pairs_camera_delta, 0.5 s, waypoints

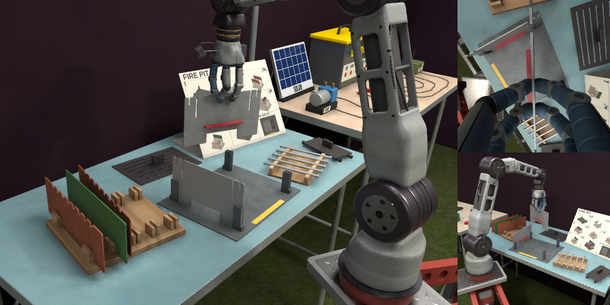R -11 -148 1226, -6 91 42, -50 -39 77, 0, tips 18 -6 145, 18 6 146, -18 6 146, -18 -6 146. Base. Camera 681, 6 -90 -42

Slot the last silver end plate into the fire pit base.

position x=+55 y=+14 z=+56 rotation rx=-1.9 ry=+30.7 rz=+14.4 thumb thumb_x=+0 thumb_y=+27 thumb_z=-18 index index_x=+0 index_y=-38 index_z=-29 middle middle_x=+0 middle_y=-39 middle_z=-30 ring ring_x=+0 ring_y=+40 ring_z=-31 | base forward=+0 left=+0 turn_left=+0.0
